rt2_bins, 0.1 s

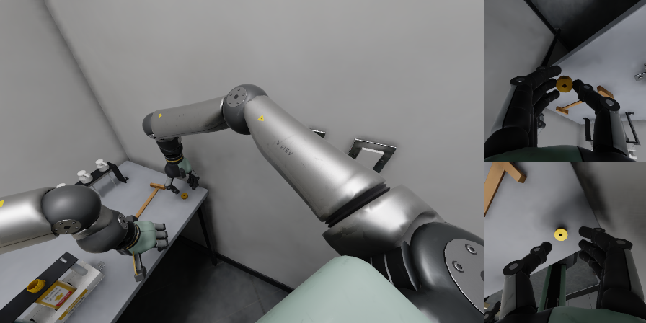R 662 -92 913, -1 0 -100, 10 -99 0, 43, tips 0 -31 145, 23 29 146, 0 29 147, -23 30 147. L 476 58 935, 30 -14 -94, 18 98 -9, 23, tips 0 20 145, 23 -15 146, 0 -21 147, -23 -15 146. Base. Camera 128 -43 1476, 64 -39 -66, -52 -86 0

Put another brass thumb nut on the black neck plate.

0 128 130 118 128 128 128 173 128 130 128 128 126 128 128 126 128 128 125 128 128 128 128 128 128 128 239 128 128 128 128 128 128 128 128 128 128 128 128 128 128 128
